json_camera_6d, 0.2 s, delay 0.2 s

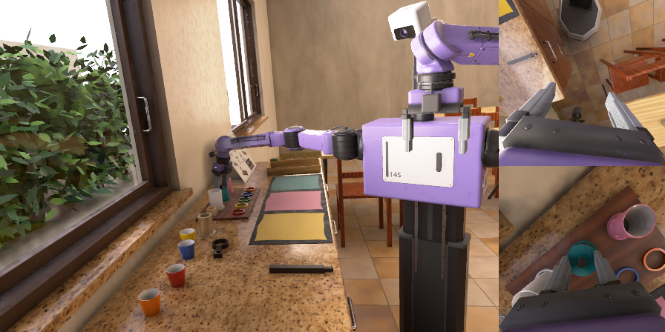R -138 94 1675, -10 92 38, 60 -24 76, 45. L 398 -42 741, 10 97 23, 77 7 -63, 94. Base. Camera 543, -10 -97 -23
{"right": {"position": [-0.138, 0.094, 1.675], "rotation": [-0.793, -0.304, 0.528, 0.600, -0.243, 0.762], "gripper": 0.045}, "left": {"position": [0.398, -0.042, 0.741], "rotation": [0.627, -0.239, 0.741, 0.772, 0.065, -0.632], "gripper": 0.094}, "base": [0.000, 0.000, 0.000]}

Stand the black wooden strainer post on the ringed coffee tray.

{"right": {"position": [-0.143, 0.055, 1.664], "rotation": [-0.794, -0.304, 0.527, 0.600, -0.244, 0.762], "gripper": 0.045}, "left": {"position": [0.398, -0.042, 0.740], "rotation": [0.627, -0.240, 0.741, 0.772, 0.065, -0.632], "gripper": 0.094}, "base": [0.000, 0.000, 0.000]}
